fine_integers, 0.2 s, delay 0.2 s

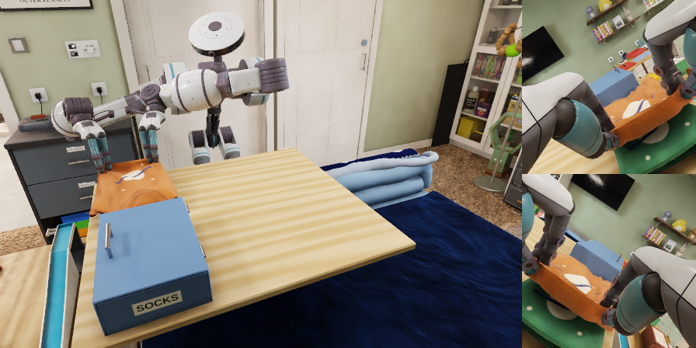R 622 -487 964, 43 12 -89, 87 18 45, 0, tips 17 44 153, 29 61 154, 5 64 155. L 609 -345 963, 42 -8 -90, -90 6 -43, 0, tips 23 -46 154, 25 -68 155, 6 -65 154. Base. Camera 1668 -309 1407, -84 28 -46, 33 94 -2
62245,-48719,96351,17750,21913,5488,0,1703,4369,15309,2901,6137,15446,522,6401,15461,60878,-34520,96349,-19250,20819,-5185,14,2253,-4584,15372,2476,-6795,15537,605,-6482,15353,0,0,0

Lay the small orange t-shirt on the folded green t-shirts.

60541,-48952,94510,17758,21912,5501,0,2406,7314,14217,2798,4124,14542,679,5494,14984,59139,-34793,94502,-19247,20812,-5186,0,2481,-7544,14094,2830,-4548,14625,679,-5875,15000,3,9,5
